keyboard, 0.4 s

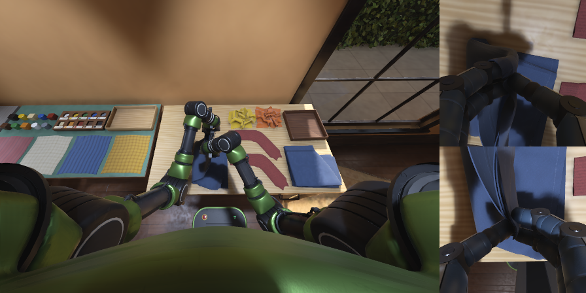R -53 707 329, -9 97 20, 100 9 1, 0, tips 0 -7 141, 12 7 144, -12 7 144. L -52 708 473, -9 98 17, 100 9 1, 0, tips 0 3 140, 12 -9 144, -12 -8 144. Base. Head 0 62. Camera 1694, 0 88 47, 100 0 0

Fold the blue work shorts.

R> d19 f13 k1 j3 L> d20 f14 k1 j3
